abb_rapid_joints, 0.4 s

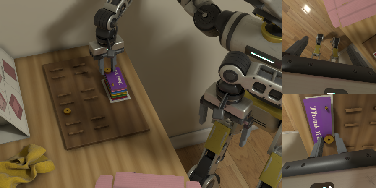R joints 45 115 -62 117 -81 70 -60, 253 -495 83, 0 0 -100, 91 -41 0, 33. L joints 112 22 -85 95 -68 101 -105, 401 49 268, 0 0 -100, 0 -100 0, 110. Torso joints 352. Base. Camera 1176 400 1159, -57 -46 -68, -63 77 1
T_ROB_R: MoveAbsJ [45.3,114.5,-62.3,117.2,-80.9,69.7,-60.3], vmax, fine, tool0;
T_ROB_R: g_MoveTo 32.7;
T_ROB_L: MoveAbsJ [112.0,22.3,-84.9,94.6,-68.3,101.2,-104.5], vmax, fine, tool0;
T_ROB_L: g_MoveTo 110.0;
Set_torso [352.0];
Set_base [0.0,0.0,0.0];

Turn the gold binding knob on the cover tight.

T_ROB_R: MoveAbsJ [47.2,114.2,-63.7,117.1,-81.3,70.4,-113.9], vmax, fine, tool0;
Set_base [-0.1,0.0,0.0];
